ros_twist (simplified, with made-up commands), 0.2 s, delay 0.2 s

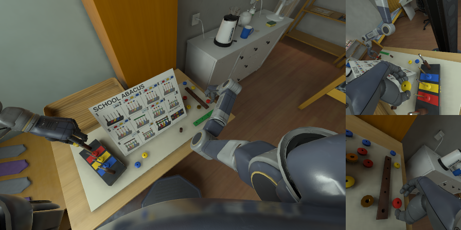R 580 -354 50, 0 0 -100, 100 -1 0, 42, tips 15 19 124, 24 75 126, 6 75 126, -10 40 66, -22 39 60. L 346 317 220, 1 1 -100, 17 99 1, 22, tips 15 -29 124, 24 -65 125, 7 -65 125, -10 -43 56, -22 -41 51. Base. Head -11 57. Camera 101 -13 689, 53 -11 -84, -20 -98 0

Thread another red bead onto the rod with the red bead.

right_twist: {linear: {x: 0.000, y: 0.000, z: 0.000}, angular: {x: 0.00, y: 0.00, z: 0.00}}
right_gripper: {position: 0.042}
right_thumb: {thumb_x: 0.000, thumb_y: 0.000, thumb_z: 0.000}
right_index: {index_x: 0.000, index_y: 0.000, index_z: 0.000}
right_middle: {middle_x: 0.000, middle_y: 0.000, middle_z: 0.000}
right_ring: {ring_x: 0.000, ring_y: 0.000, ring_z: 0.000}
right_little: {little_x: 0.000, little_y: 0.000, little_z: 0.000}
left_twist: {linear: {x: -0.011, y: -0.005, z: -0.004}, angular: {x: 0.00, y: 0.00, z: 0.00}}
left_gripper: {position: 0.007}
left_thumb: {thumb_x: 0.000, thumb_y: 0.000, thumb_z: 0.000}
left_index: {index_x: 0.000, index_y: 0.000, index_z: 0.000}
left_middle: {middle_x: 0.000, middle_y: 0.000, middle_z: 0.000}
left_ring: {ring_x: 0.000, ring_y: 0.000, ring_z: 0.000}
left_little: {little_x: 0.000, little_y: 0.000, little_z: 0.000}
cmd_vel: {linear: {x: 0.000, y: 0.000}, angular: {z: 0.00}}
head: {pan: 0.00, tilt: 0.00}
